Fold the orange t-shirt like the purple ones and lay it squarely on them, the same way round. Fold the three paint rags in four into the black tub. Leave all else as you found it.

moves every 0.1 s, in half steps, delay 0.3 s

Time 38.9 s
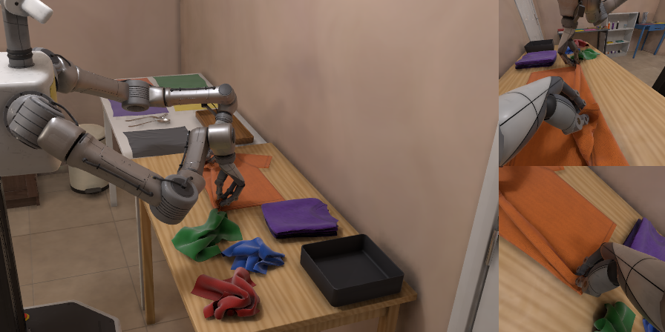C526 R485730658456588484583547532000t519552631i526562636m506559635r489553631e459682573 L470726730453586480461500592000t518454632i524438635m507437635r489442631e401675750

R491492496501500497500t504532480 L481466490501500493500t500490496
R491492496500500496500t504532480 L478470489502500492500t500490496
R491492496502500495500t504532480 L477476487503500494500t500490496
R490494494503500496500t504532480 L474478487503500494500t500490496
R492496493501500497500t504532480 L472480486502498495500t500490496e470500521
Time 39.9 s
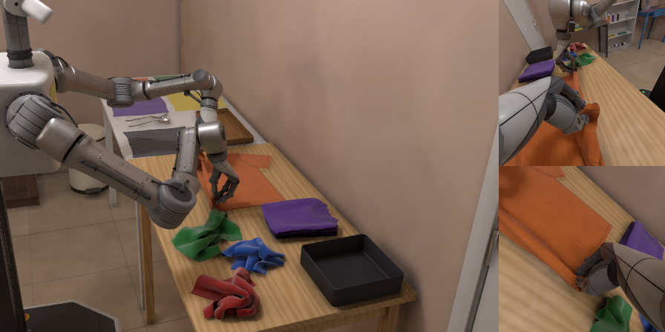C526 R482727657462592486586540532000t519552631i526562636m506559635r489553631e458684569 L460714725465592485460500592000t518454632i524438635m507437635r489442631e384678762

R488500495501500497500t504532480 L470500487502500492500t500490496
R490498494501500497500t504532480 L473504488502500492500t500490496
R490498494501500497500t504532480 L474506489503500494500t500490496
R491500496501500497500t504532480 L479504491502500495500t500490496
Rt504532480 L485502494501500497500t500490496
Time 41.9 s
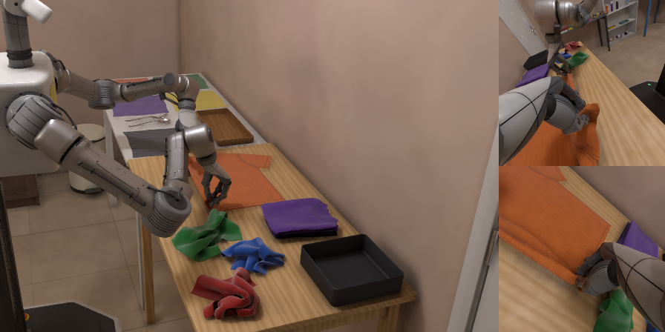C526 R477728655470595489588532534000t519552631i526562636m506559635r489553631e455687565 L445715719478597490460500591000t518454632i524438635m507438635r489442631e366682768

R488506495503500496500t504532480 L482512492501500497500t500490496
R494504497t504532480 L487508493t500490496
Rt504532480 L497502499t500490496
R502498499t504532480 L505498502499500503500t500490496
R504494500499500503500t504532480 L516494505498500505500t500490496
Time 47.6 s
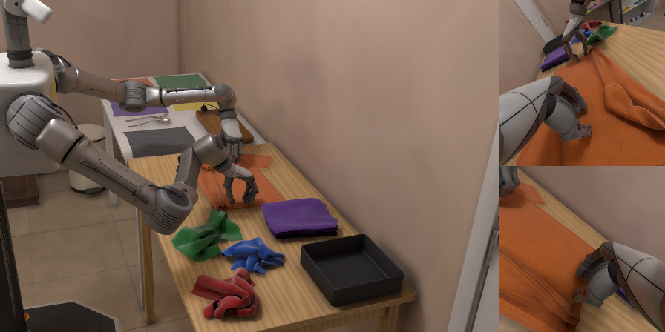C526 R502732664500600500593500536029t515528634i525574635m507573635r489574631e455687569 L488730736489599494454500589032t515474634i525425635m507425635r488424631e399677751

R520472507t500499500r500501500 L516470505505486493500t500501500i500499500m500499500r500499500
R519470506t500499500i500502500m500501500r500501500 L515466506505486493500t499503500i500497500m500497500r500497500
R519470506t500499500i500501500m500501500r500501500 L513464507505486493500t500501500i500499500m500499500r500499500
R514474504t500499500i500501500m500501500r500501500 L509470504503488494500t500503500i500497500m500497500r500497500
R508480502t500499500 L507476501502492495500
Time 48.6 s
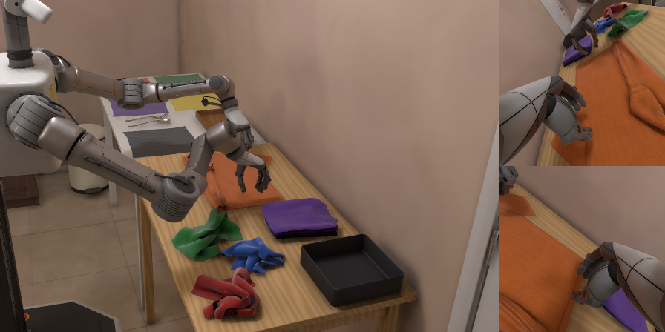C526 R511722668500600500593500536034t514526634i525576635m507576635r489576631e460681574 L496719740501600500439500579044t514479634i525419635m507419635r488418631e396676755

L488490495496488497500
L481486494495484496500
L477486492494482494500
L474488489494478494500e455520518
L471488488493474492500
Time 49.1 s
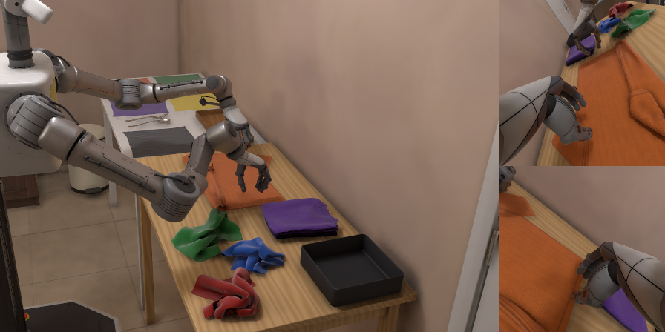C526 R511722668500600500593500536034t514526634i525576635m507576635r489576631e460681574 L495718740502600498434503575044t514479634i525419635m507418635r488418631e394677756

L470486487493472490500
L470486487493472490500
L469488485493472490500
L467488486493472488500
L466490484493472488500
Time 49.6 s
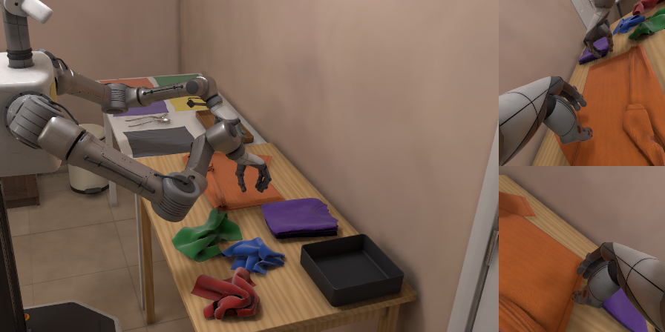C526 R511722668500600500593500536034t514526634i525576635m507576635r489576631e460681574 L488715737510599494419512558045t514479634i525419635m507418635r488418631e380683761

L468492483494472489500
L471494484494474489500
L474496485496476489500
L473500483497476490500
L473504480498476488500
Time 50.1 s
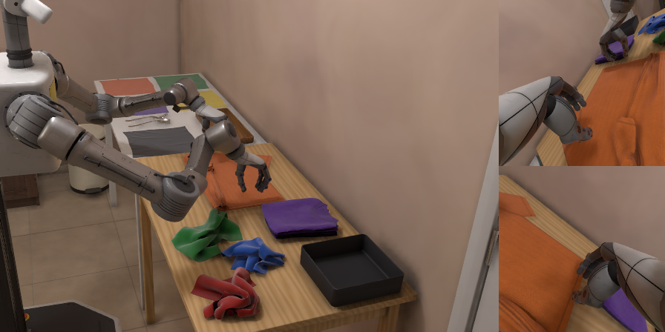C526 R511722668500600500593500536034t514526634i525576635m507576635r489576631e460681574 L480712733523597492409524534045t514479634i525419635m507418635r488418631e365694760

L472506479500474487500
L470508475499474485500
L470512473500472484500
L470514475502472483500
L474516473502474483500
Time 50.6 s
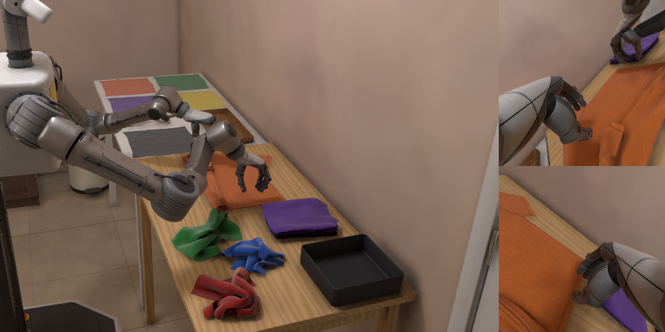C526 R511722668500600500593500536034t514526634i525576635m507576635r489576631e460681574 L474712729535593496407536511045t514479634i525419635m507418635r488418631e354707750

L475516475501474486500
L479518477502476487500
L482518480504480486500
L487518484503482489500
L490518490502486492500
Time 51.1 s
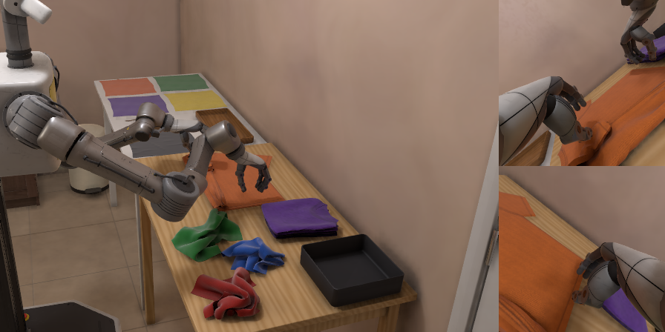C526 R511722668500600500593500536034t514526634i525576635m507576635r489576631e460681574 L467716723549587507414549488045t514479634i525419635m507418635r488418631e344724727

L497518495502490495500e491510462
L499520498502492495500e492504481
L499520498503494496500e493502490
L499522498501496497500e493502492
L501518497501496497500e496500500
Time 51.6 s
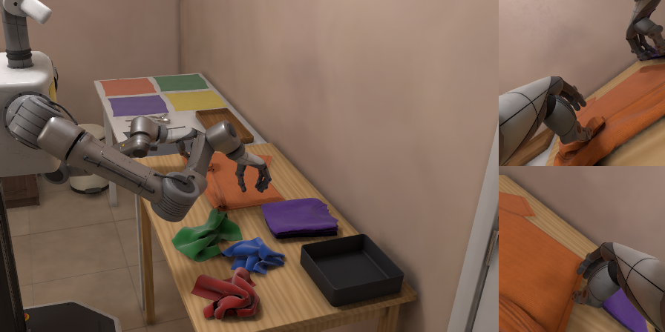C526 R511722668500600500593500536034t514526634i525576635m507576635r489576631e460681574 L465720721555582515421557477045t514479634i525419635m507418635r488418631e338730709

L502514499e498498505
L505508502e504498507
L509504504
L515500506
L517500507
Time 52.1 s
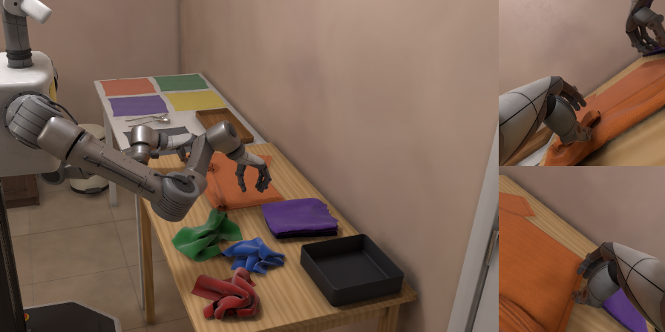C526 R511722668500600500593500536034t514526634i525576635m507576635r489576631e460681574 L465726721556581518423559475045t514479634i525419635m507418635r488418631e336730707

L520502507
L520500507
L516500505
L511500503
L505498502
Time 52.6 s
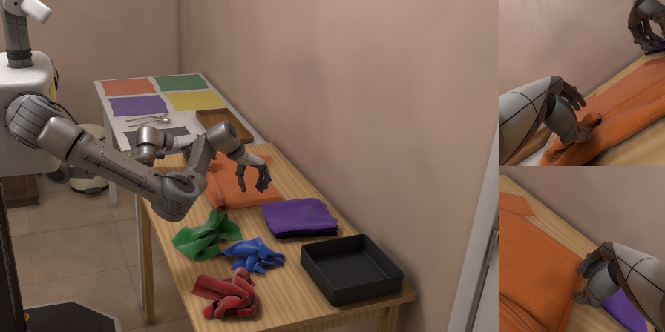C526 R511722668500600500593500536034t514526634i525576635m507576635r489576631e460681574 L470727723556581518423559475045t514479634i525419635m507418635r488418631e340730709

hold
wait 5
L500500500
hold
hold
hold
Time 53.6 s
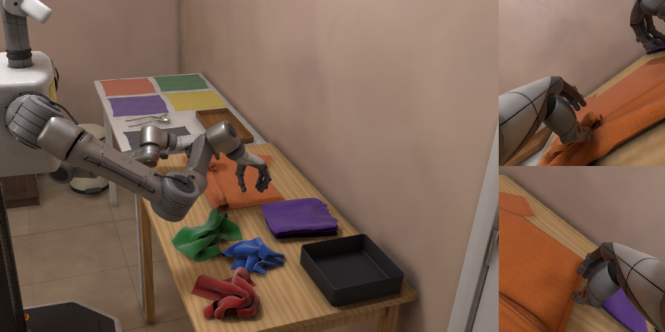C526 R511722668500600500593500536034t514526634i525576635m507576635r489576631e460681574 L473727724556581518423559475045t514480634i525419635m507418635r488418631e343729709

L500496500498500505500i500501500m500501500r500501500
L502494499496502514500t500499500i500502500m500502500r500502500
L504494498494504522500
L505496497492504527500t500498500
L504494495492502527500t500496500i500501500r500504500
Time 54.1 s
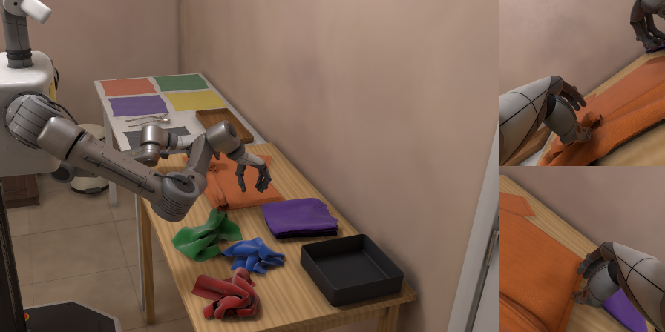C526 R511722668500600500593500536034t514526634i525576635m507576635r489576631e460681574 L473727724553583517421556475044t514480634i525419635m507419635r488418631e343729710

L504494495492504527500t501492499i499504500m500502500r500506500
L503496496493504524500t500498500i500501500m500501500r500502500
L504498498495504523500t500495499i500503500m500503500r500503500
L504500498495504523500t500502500i501500500m500501500r500498500
L504500495494504522500t500501500i500501500m500501500r500499500
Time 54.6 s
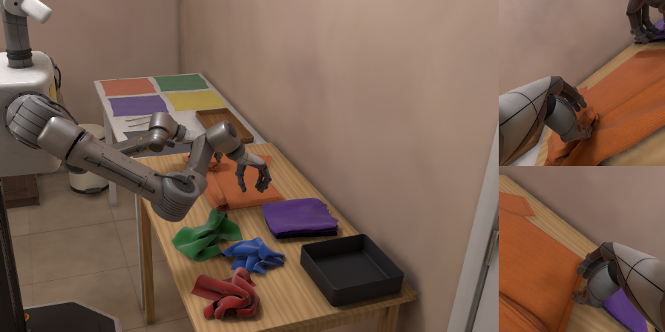C526 R511722668500600500593500536034t514526634i525576635m507576635r489576631e460681574 L474727723533594509409534475035t515474634i525423635m507421635r488424631e354725720

L503502496495502516500t500499500i500501500r500501500
L502502499497502511500t500493499i499504499m500502499r500505500
Lt501488498i499506499m500503499
L499496498501500502500t500491498r500503500
L497498499t500497499m500502500r500503500
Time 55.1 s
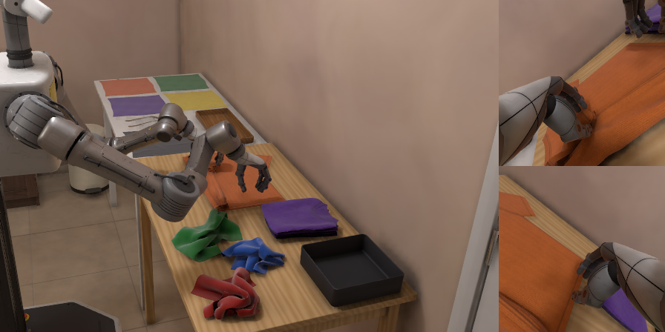C526 R511722668500600500593500536034t514526634i525576635m507576635r489576631e460681574 L474728722515599504404516476033t515473634i525425635m507423635r488425631e364721724

Lt499497499i500503499m500503500r500503500
L500498500t499499500i500502500
L500498500t499498500i500502500
Lt500492498i500505499m500503499r500501500
Lt500491498i500506499m500504500r500502500
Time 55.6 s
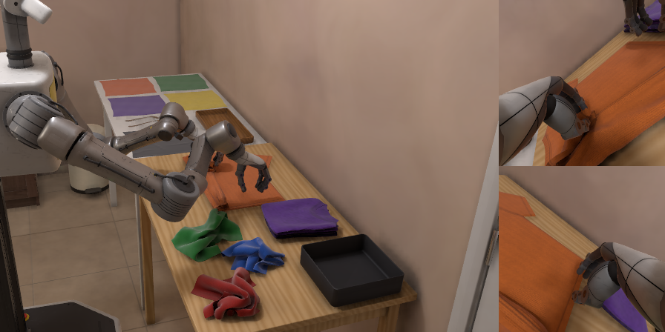C526 R511722668500600500593500536034t514526634i525576635m507576635r489576631e460681574 L474728722513599504404514476017t517463632i524431634m507428634r488431631e365720725

L500498500t500492498
Lt499495499i500503500m500503500r500503500
Lt499496499i500503499m500503499r500503500
L500498500t499496499i500504499m500503499r500503500
Lt499496499m500503500r500503500
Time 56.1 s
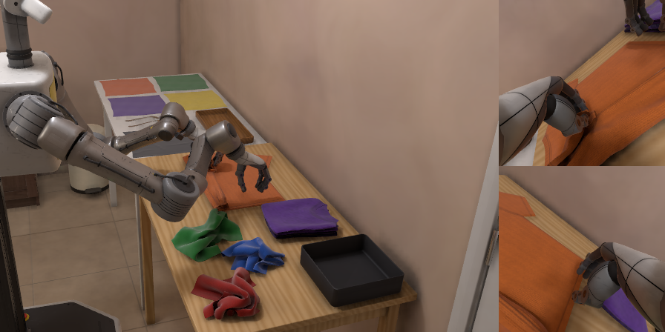C526 R511722668500600500593500536034t514526634i525576635m507576635r489576631e460681574 L475728722513599504404514476003t518454630i524437633m507432634r488433631e365720725

Lt499495499i499504499
L499498498t499495499i499505499m500502500r500502500
Lt500494498m500503499r500502500
Lt500494497i499506498
Lt500493497i499507498r500502500
Lt500493498m500502500
Lt500493498
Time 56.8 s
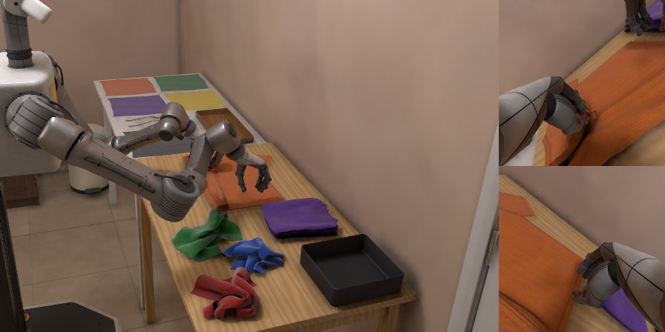C526 R511722668500600500593500536034t514526634i525576635m507576635r489576631e460681574 L475728723513599504404514476000t518453631i524438634m507437634r488439631e366720725

Lt500492498
Lt500492497i499508497m500503499r500501500
Lt500492497
Lt500492497r500501500
Lt500492497
Lt500492497
L499494503499502503500t500492497
L502488508498502508500t500492497
L504484511498502513500t500492497
L507482512497504515500t500492497
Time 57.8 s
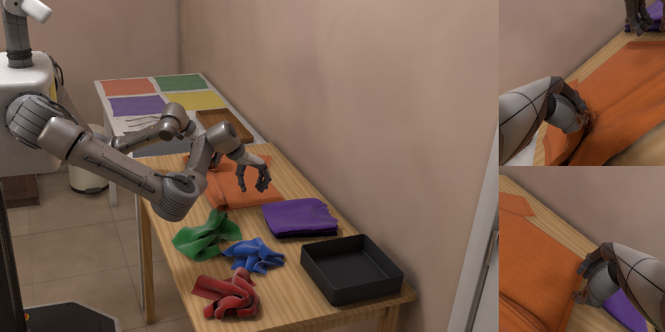C526 R511722668500600500593500536034t514526634i525576635m507576635r489576631e460681574 L475728722513599504404514477000t518453632i524438635m507438634r489441631e366720725

L508482514496506518500t500492497
L509482516496506518500t500492497
L507484517496506518500t500492497
L509488516496506518500t500492497
L510494515496506518500t500492497
